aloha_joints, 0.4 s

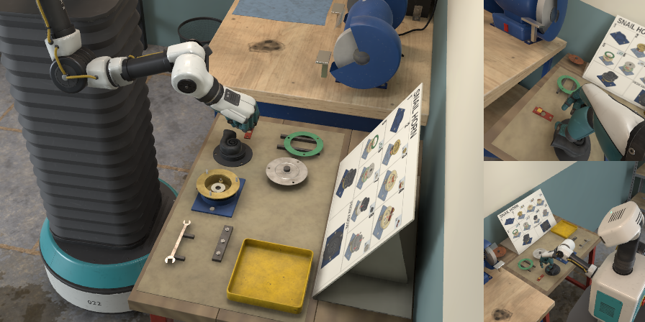R joints 9 12 100 26 -67 6, 506 -234 60, 4 29 -95, 100 1 5, 15, tips 15 25 124, 15 68 125, 6 43 74, -10 40 66, -21 40 60. Torso joints 450. Base. Camera 726 -1465 1010, -14 75 -65, 98 18 0
[0.153, 0.204, 1.739, 0.447, -1.177, 0.112, 0.16, 0.015, 0.025, 0.124, 0.015, 0.068, 0.125, 0.006, 0.043, 0.074, -0.010, 0.040, 0.066, -0.021, 0.040, 0.060, 0.450, 0.000, 0.000, 0.000]

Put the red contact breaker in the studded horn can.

[0.187, 0.040, 1.651, 0.316, -1.167, 0.134, 0.16, 0.014, 0.026, 0.124, 0.015, 0.068, 0.125, 0.006, 0.043, 0.074, -0.010, 0.040, 0.065, -0.021, 0.039, 0.060, 0.450, 0.000, 0.000, 0.000]
